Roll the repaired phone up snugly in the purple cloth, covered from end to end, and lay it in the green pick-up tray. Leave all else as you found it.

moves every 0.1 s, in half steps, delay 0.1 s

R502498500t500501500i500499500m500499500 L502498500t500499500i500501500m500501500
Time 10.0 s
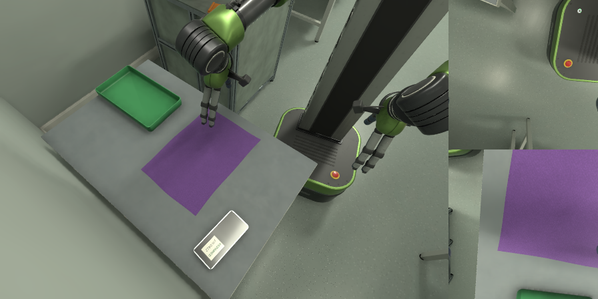C560 R499629361500600500460500408126t500425646i512574647m488574647e552546401 L593629327500600500540500592126t500575645i512426647m488426647e651547361

R509496491496492499500t500509500i500491500m500491500 L499498492497504504500t500491500i500509500m500509500
R520496475490480498500t500512500i500488500m500488500 L495496477495508507500t500488500i500512500m500512500
R540492449482456497500t500511500i500489500m500489500 L489494450490520515500t500489500i500511500m500511500
R562486424473432494500t500510499i500490499m500490499 L482488418485532522500t500489500i500511500m500511500
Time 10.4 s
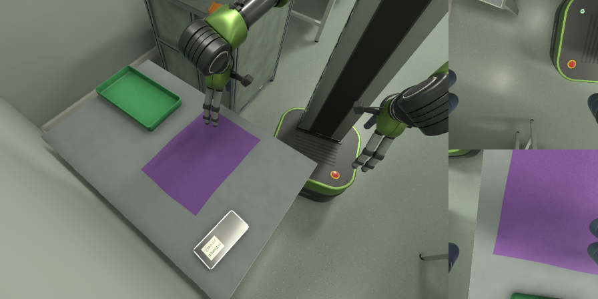C560 R501628357501600495470496405109t500436646i512562647m488562647e554547402 L592628323496600497544504590109t500564646i512437647m488437647e651546360

R585478410469412493500t500511500i500489500m500489500 L481484396480544525500t500489500i500511500m500511500
R601472408467400493500t500511500i500489500m500489500 L484478380478552525500t500489500i500511500m500511500
R612468418469392493500t500512500i500488500m500488500 L492472377477560521500t500489500i500511500m500511500
R614464428472390496500t500511500i500489500m500489500 L499466374475566518500t500497500i500502500m500502500
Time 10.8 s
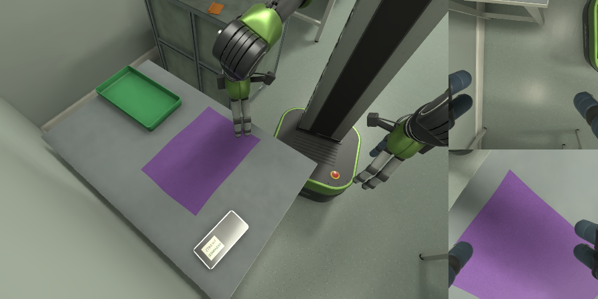C560 R517624341513597481525478406083t500449646i512549647m488549647e563550405 L588625303480597489566522572084t500551646i512450647m488450647e649544354

R614460444476388498500t500511500i500489500m500489500 L511462376476570513500t500488500i500509500m500509500
R614458457480388501500t500511500i500488500m500488500 L523462378477572507500t500499500i500501500m500501500
R612456470483388504500t500512500i500488500m500488500 L536458382480574499500t500489499i500509499m500509499
R608454480487388508500t500512500i500488500m500488500 L548456386483574491500t500502500i500500499m500500499
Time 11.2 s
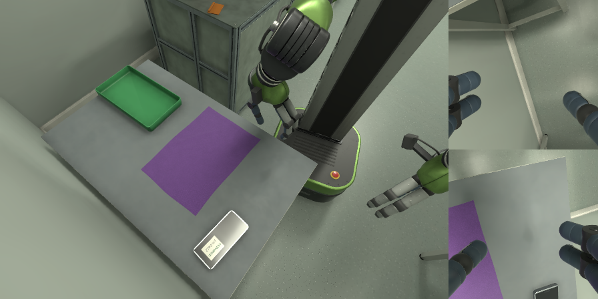C560 R537617332526595483578468446056t500463646i512536647m488536647e571552412 L591619281469594488588533534072t500545646i512455647m488455647e648541346

R600450491488388512500t500504499i500497499m500497499 L561454392486574484500
R595448498489388517500t500513497i500490498m500490498 L570454397487572478500t500504500i500497500m500497500
R587446503491390521500t500503499i500497499m500497499 L581454407490568474500
R580442508492390525500t500512497i500491498m500491498 L586454414494564471500
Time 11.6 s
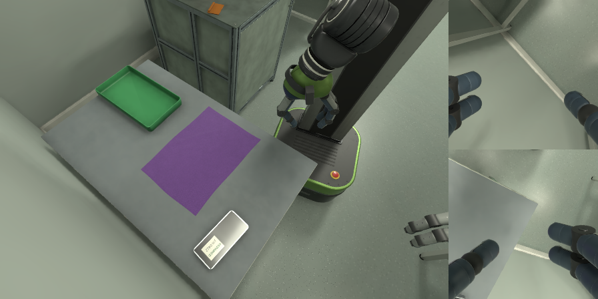C560 R554609331525597495597476509036t500474644i512527646m488527646e576553420 L602611263475597494597524491074t500546646i512455646m488455646e648537338

R571440511494394529500t500498501i500501501m500501501 L591454423497558467500
R561436511493398531500t500506499i500495500m500495500 L590454429501554466500
R549444509494414529500t500495502i500503501m500503501 L579460443501544470500
R533454507494434523500i500502501m500502501 L561468459502532476500
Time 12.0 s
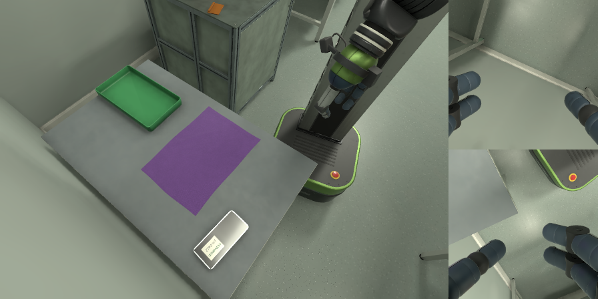C560 R565598333507600502576494565030t500477644i512524646m488524646e577553429 L618604250493600500591506459074t500546646i512455646m488455646e649533331

R519470505496460516500 L538480477500518486500
L518488491
hold
hold
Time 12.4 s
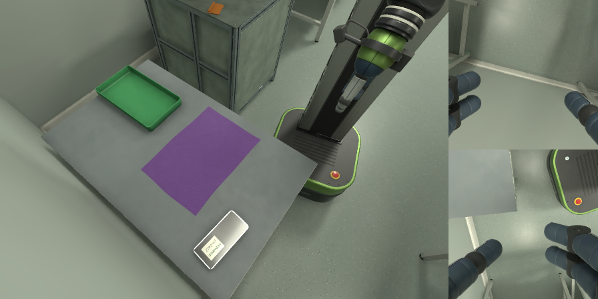C560 R567594333500600500563500577037t500472645i512527647m488527647e577553432 L623601247499600501588501452074t500546646i512455646m488455646e650533330

R502500502
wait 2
L501498504
hold
L501498504
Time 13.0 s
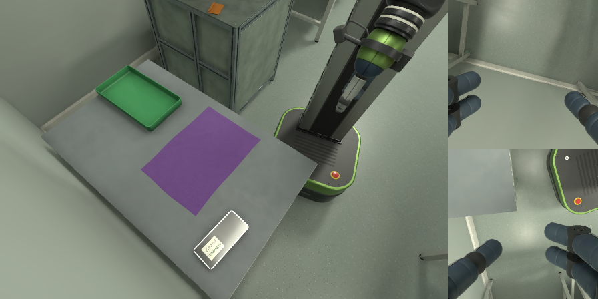C560 R567595333500600500564500577037t500472645i512527647m488527647e577553432 L623601247499600500588501452074t500546646i512455646m488455646e650533330

hold
hold
B500499500
B502494497
B506484491
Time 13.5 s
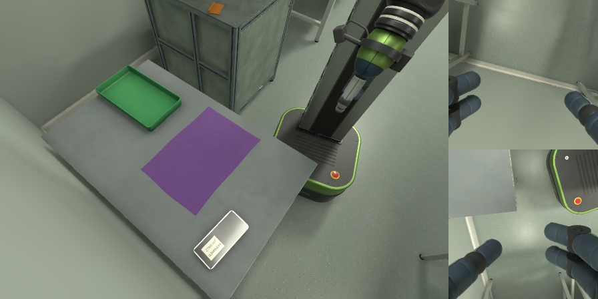C560 R567595333500600500564500577037t500472645i512527647m488527647e576553432 L622601247499600500588501452074t500546646i512455646m488455646e649533331

L497498504500500498500 B510472485
B514461479
B517451474
B519444470
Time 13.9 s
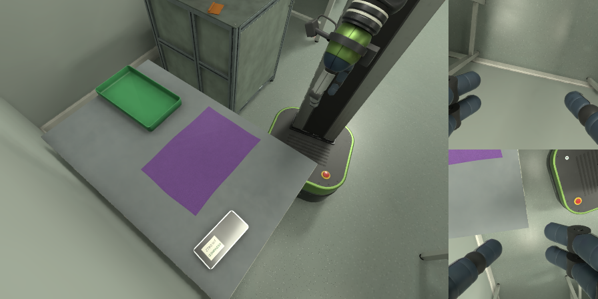C560 R546595338500600500568500573037t500472645i512527647m488527647e561553437 L597601249499600501585501447074t500546646i512455646m488455646e627532331

B520438468
B521436466
B522435465
L504496503 B521437466
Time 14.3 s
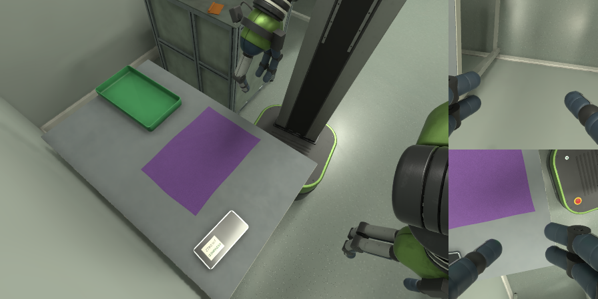C560 R511595351500600500575500566037t500472645i512527647m488527647e535553447 L552601257500600501579500439074t500546646i512455646m488455646e592533335

B520440468
B518445470
B516452474
B513462479
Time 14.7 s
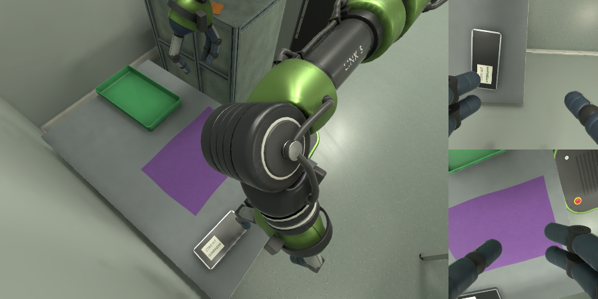C560 R480595364501600500580499560037t500472645i512527647m488527647e514553458 L514601268500600501574500433074t500546646i512455646m488455646e560533342

B510472485
B506484491
hold
hold
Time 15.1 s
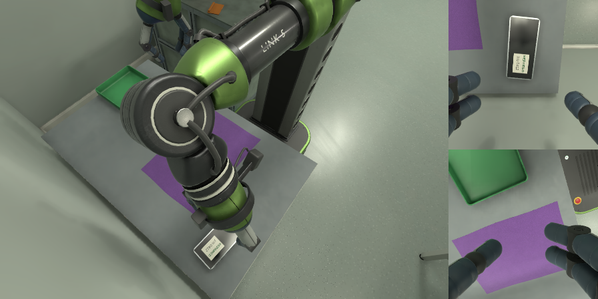C560 R470595370501600500582499557037t500472645i512527647m488527647e506553462 L501601272500600500572500430074t500546646i512455646m488455646e550533345

hold
hold
hold
hold
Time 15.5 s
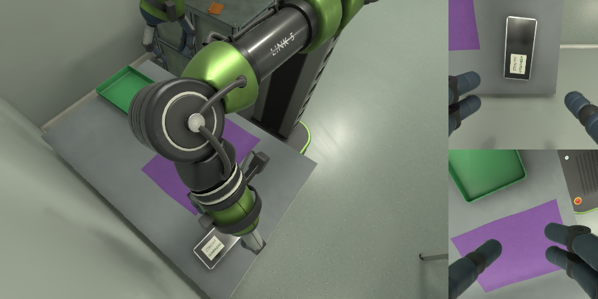C560 R472595369500600500582500557037t500472645i512527647m488527647e507553462 L502601271500600501572501431074t500546646i512455646m488455646e550533344

hold
hold
hold
hold
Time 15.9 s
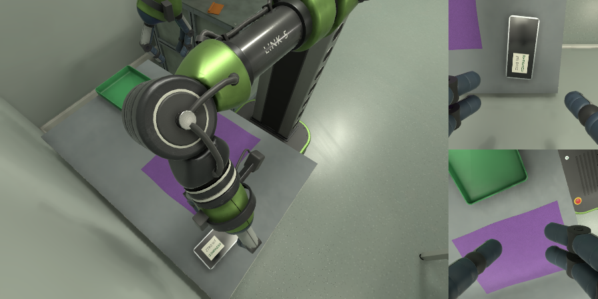C560 R471595369500600500582500557037t500472645i512527647m488527647e507553462 L501601272500600501572500430074t500546646i512455646m488455646e549533344

hold
hold
hold
R500504502 L500504502
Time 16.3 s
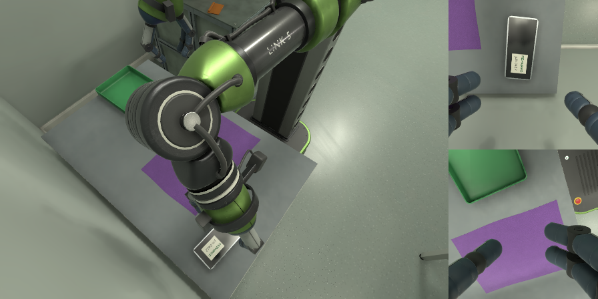C560 R471595369500600500582500557037t500472645i512527647m488527647e507553462 L502601271500600501572501431074t500546646i512455646m488455646e550533344

R502516502e500518498 L502514502e498514498
R502532502e500534498 L502530502e498532498
R502548502e500550498 L504546503e498548498
R502558500e500552498 L502560502e496548497
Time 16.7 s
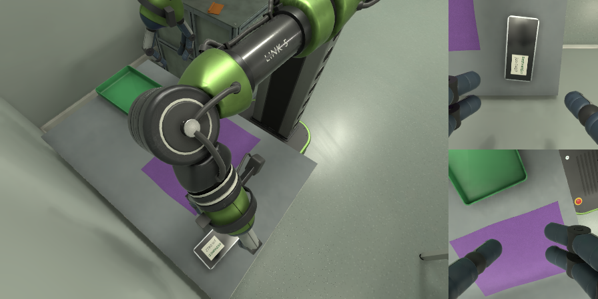C560 R471600369500600500582500557037t500472645i512527647m488527647e507557462 L502606272500600501572501431074t500546646i512455646m488455646e549537344

R502560500e500552498 L502562502e497548495
R502556502e500552498 L500556502e497548495
R500552502e500552498 L500550500e498550498
R500552502e500552498 L502550502e498550498
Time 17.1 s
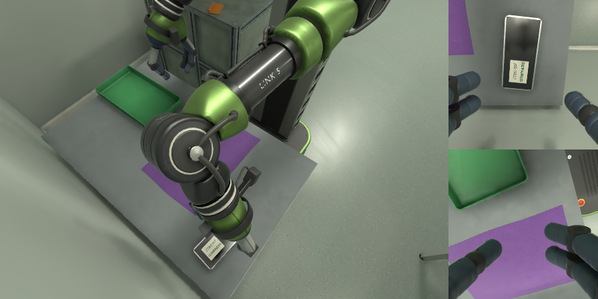C560 R471610369500600500582500557037t500472645i512527647m488527647e507566462 L502616272500600501572501431074t500546646i512455646m488455646e549546344

R502552502e500552498 L502550502e498548498
R502550502e498552498 L502550502e498548498
R502550502e498552498 L502548500e498548498
R502548500e499552496 L502548500e498550498
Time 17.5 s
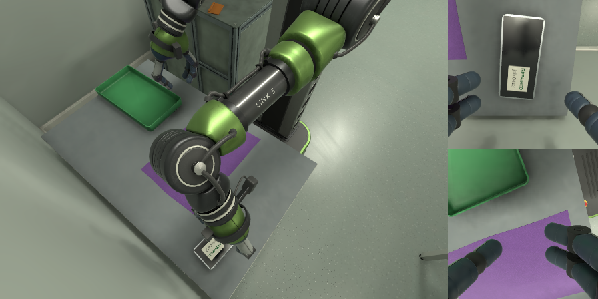C560 R471619369500600500582500557037t500472645i512527647m488527647e507575462 L502626272500600501572501430074t500546646i512455646m488455646e549555344

R502548500e499552496 L502548502e498550498
R502546500e499552496 L502546502e498550498
R500538502e499552496 L502538502e498550500
R500526502e499538496 L502524502e498538500
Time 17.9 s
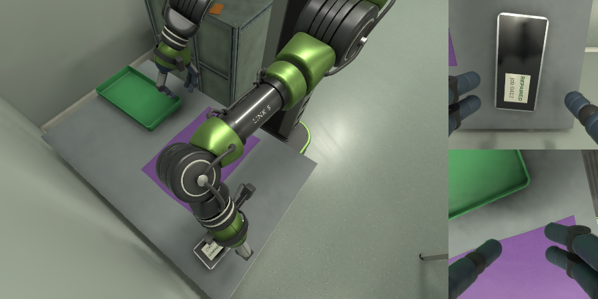C560 R471627369500600500582500557037t500472645i512527647m488527647e507584462 L502634272500600501572500430074t500546646i512455646m488455646e549564344

hold
hold
hold
R502500502 L497526504
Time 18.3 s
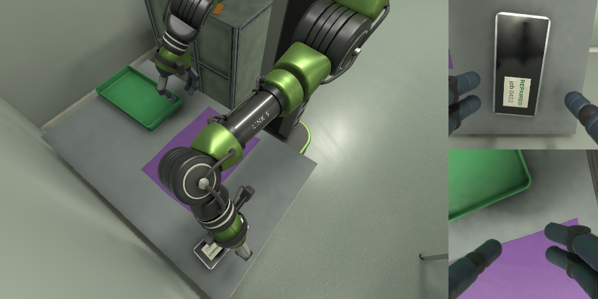C560 R471629369500600500582500557037t500472645i512527647m488527647e507587462 L502635272500600501572500430074t500546646i512455646m488455646e550567344

L495552505500502500500
L493564507
L495556505
L497542504498502502500
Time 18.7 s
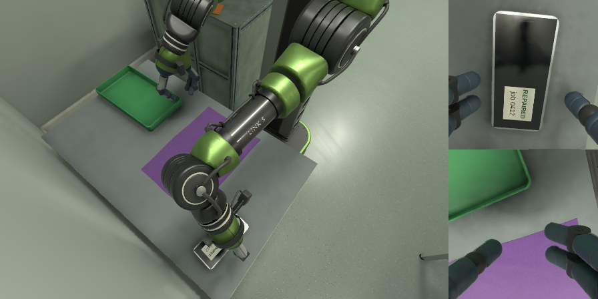C560 R471629369500600500582500557037t500472645i512527647m488527647e507587462 L501644272500600501571500430074t500546646i512455646m488455646e547564343

L499534504
L499524504
L500520502
L502516502
